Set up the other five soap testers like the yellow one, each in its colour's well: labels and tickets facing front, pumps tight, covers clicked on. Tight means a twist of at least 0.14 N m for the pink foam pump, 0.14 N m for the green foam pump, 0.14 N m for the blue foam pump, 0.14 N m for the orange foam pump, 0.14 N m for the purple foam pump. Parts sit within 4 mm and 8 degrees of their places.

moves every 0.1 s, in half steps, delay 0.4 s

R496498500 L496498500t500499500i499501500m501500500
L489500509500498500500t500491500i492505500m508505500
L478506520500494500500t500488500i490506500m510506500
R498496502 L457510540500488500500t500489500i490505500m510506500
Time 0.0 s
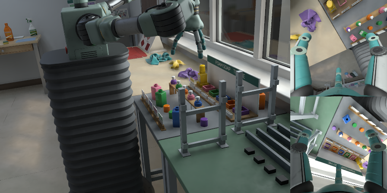C522 R542571545500600500475500597142t500418647i571541647m429541647e513529482 L533556659500600500524500403142t500582647i571459647m429459647e478511701

L437516562500480500500t500492500i490505500m509505500
L417518580500476500500t500494500i490505500m510506500
L406522591500472500500t500495500i491506500m510505500
L402522593500470500500t500495500i491506500m510505500
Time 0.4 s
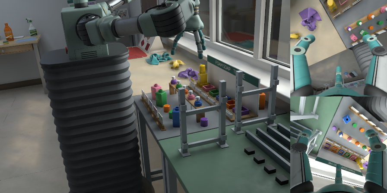C522 R542572545500600500476500597142t500418647i571541647m429541647e513529482 L532556661500600500526500404127t500572647i562464647m438464647e477511703

L402522593500470500500t500493500i490506500m510506500
L404524593500470500500t500492500i490506500m510506500
L404524591500470502500t500491500i490506500m510506500
L404524591500470502500t500492500i490506500m510506500
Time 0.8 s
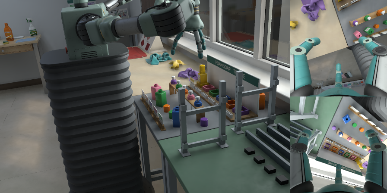C522 R542571545500600500475500597142t500418647i571541647m429541647e514529482 L518560674500600500540500408105t500564647i551470647m449470647e465515715

L402524591500470502500t500492500i489506500m510506500
L402524593500470500500t500492500i489506500m511506500
L402526593500470500500t500489500i489506500m511506500
L404524591500472500500t500488500i490506500m510506500
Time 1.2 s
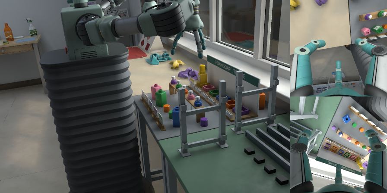C522 R542571545500600500476500597142t500418647i571541647m429541647e514529482 L501565690500600500556500417080t500554647i539478647m461477647e446521726

L404524591500472502500t500488500i495503500m505503500
L404524591500470502500t500487500i496502500m504503500
L404524591502470500500t500493499i498501499m502501499
L404524591502470500500t500492497i487507495m513507495
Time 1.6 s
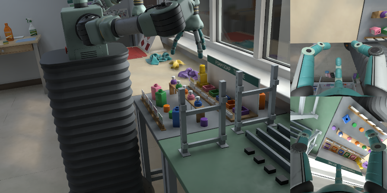C522 R541571545500600500475500597142t500418647i571541647m429541647e514529483 L484569706501600500570499429053t500542647i527485647m473484647e424527733

L404524591502470502500t500495500i499501500m501500500
L404524591500470502500t500493498i492504497m508505497
L404524591500470502500t500485495i485508492m514509492
Re502500504 L405520589500472500500t500499500i501500500m499500500e421510475
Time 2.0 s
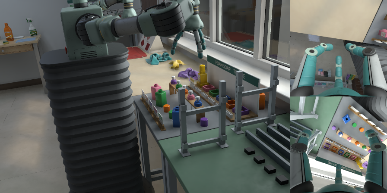C522 R542571545500600500475500597142t500418647i571541647m429541647e514529483 L465575724501600500583499444033t500528646i519489646m481489646e398538733

L409518584502472500500t500505503i509495504m491495504e427496474
L424516571502478502500
R498498496 L442514551502482502500
L467510531
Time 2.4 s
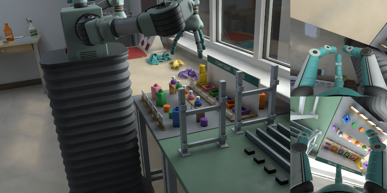C522 R541571545500600500476500597142t500418647i571541647m429541647e514529483 L451579738500600499591499458008t500517643i509495641m491495641e387543730

L483504514502494500500
hold
hold
L498496496
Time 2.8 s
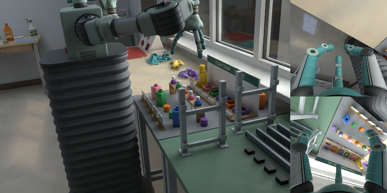C522 R541571545500600500476500597142t500418647i571541647m429541647e514529483 L438582750500600499595500470031t500524647i520488647m480489647e376543725

hold
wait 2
L497494494
hold
hold
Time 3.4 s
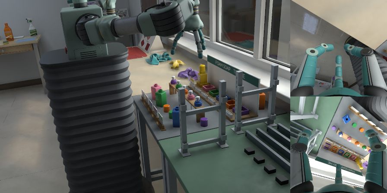C522 R541571545500600500476500597142t500418647i571541647m429541647e514529483 L437583751500600500596500472032t500525647i521488647m479488647e374543725

hold
hold
L498496498 B499499494
B497496483
B495492468
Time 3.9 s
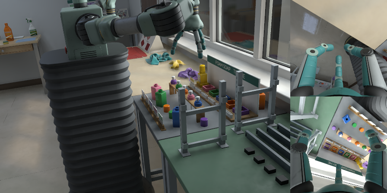C522 R541571545500600500476500597142t500418647i571541647m429541647e514529483 L437582751500600500596500472032t500525647i521488647m479488647e374543725

B493489455
B492486444
B490484435
B488483428
B487482423
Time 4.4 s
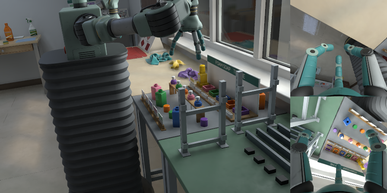C522 R538571536500600500482500598142t500418647i571541647m429541647e503529472 L446583748500600500594500466032t500525647i521488647m479488647e384543724

B487481421
B487481421
B488483425
B489484431
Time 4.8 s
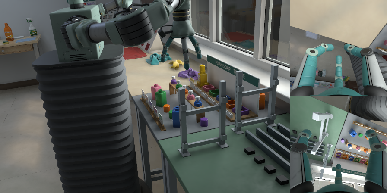C522 R526572510500600500498500600142t500418647i571541647m429541647e484529455 L469582734500600500587500451032t500525647i521488647m479488647e402543722

B491486439
B492488450
B494491462
B496494476
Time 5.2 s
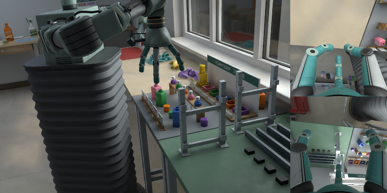C522 R502571480500600500520500598142t500418647i571541647m429541647e449529435 L497582710500600500574500433032t500525647i521488647m479488647e429543714

B499497488
B502500491
B505501482
B509501468
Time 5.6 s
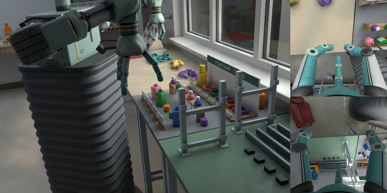C522 R482571462500600500535500594142t500418647i571541647m429541647e424529427 L512582691500600500563500422032t500525647i521488647m479488647e446543705

B513501455
B516501443
B518501433
B520501427
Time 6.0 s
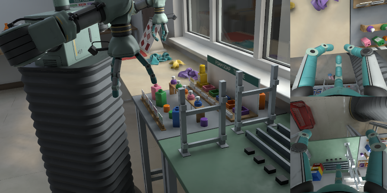C522 R478571459500600500538500592142t500418647i571541647m429541647e419529425 L517582687500600500560500420032t500525647i521488647m479488647e452543703

B521501423
B521501421
B521501421
B520501425
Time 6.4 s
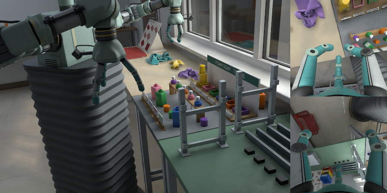C522 R467571447500600500552500585142t500418647i571541647m429541647e402529423 L541582665500600500547500412032t500525647i521488647m479488647e478543692

B519500432
B516500441
B513501452
B509501465
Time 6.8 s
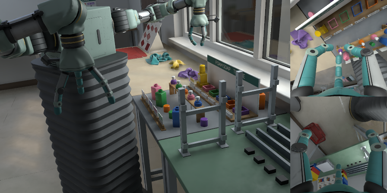C522 R447571433500600500570500571142t500418647i571541647m429541647e378529424 L567582629500600500526500403032t500525647i521488647m479488647e512543669

B506501479
hold
hold
hold
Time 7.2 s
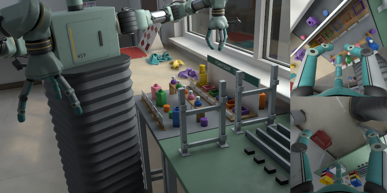C522 R429572425500600500581500558142t500418647i571541647m429541647e360529428 L582582597500600500509500400032t500525647i521488647m479488647e535543646

hold
hold
L505504510
L512512525
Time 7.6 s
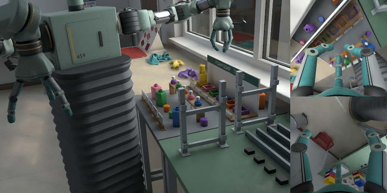C522 R425571424500600500583500555142t500418647i571541647m429541647e356529429 L585582591500600500505500400032t500525647i521488647m479488647e539543641

L524520550500498500500
L536526569
L546530584500496500500
L550536590e489510509
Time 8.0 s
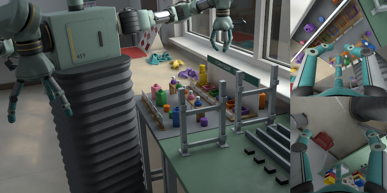C522 R425571424500600500583500555142t500418647i571541647m429541647e357529429 L585582591500600500505500400032t500525647i521488647m479488647e539543641

L552540592
L552546592500498498500
L552552592502496498500
L552560590
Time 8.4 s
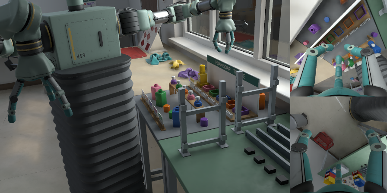C522 R425571424500600500583500555142t500418647i571541647m429541647e357529429 L591587601500600500506500400032t500525647i521488647m479488647e536543644

L550568586e517518482
L547578580500498498500e524522476
L536584565e522526476
L524588548e524528476
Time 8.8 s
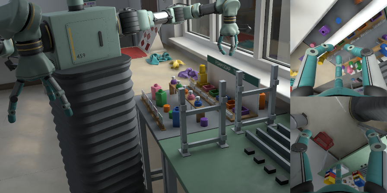C522 R425571424500600500583500555142t500418647i571541647m429541647e357529429 L600595617499600500508500400032t500525647i521488647m479488647e535545644

L512580525
L503566512
L498542502
L496520500
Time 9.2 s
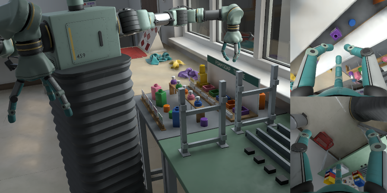C522 R425571424500600500583500555142t500418647i571541647m429541647e357529429 L609609632499600500509500400032t500525647i521488647m479488647e539548641

hold
L496500500
hold
L498498500
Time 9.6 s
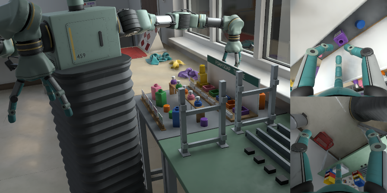C522 R425571424500600500583500555142t500418647i571541647m429541647e357529429 L610622635500600500509500400032t500525647i521488647m479488647e541551638

hold
L498496500
hold
L498498498
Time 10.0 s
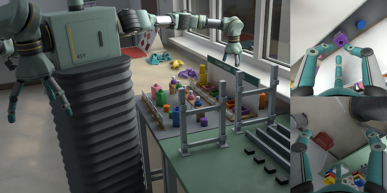C522 R425571424500600500583500555142t500418647i571541647m429541647e357529429 L610623635500600500509500400032t500525647i521488647m479488647e541552638

L499512490500506500500
L501526484500512500500
L501538484500516500500
L499542492500512500500
L498536498500508500500
L498526500
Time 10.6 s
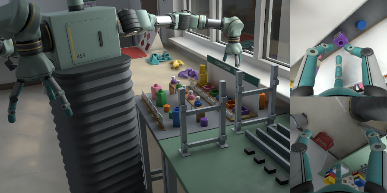C522 R425571424500600500583500555142t500418647i571541647m429541647e357529429 L611624634500600500509500400032t500525647i521488647m479488647e541552638

L498512500
hold
hold
hold
